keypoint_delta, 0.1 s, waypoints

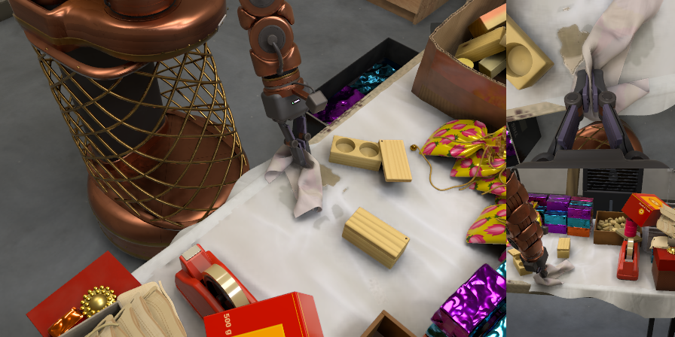R 85 638 555, 27 88 -40, -82 -1 -57, 2. Camera 1413, 0 77 64, 100 0 0

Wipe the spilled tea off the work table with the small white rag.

R530504482496501498503501504
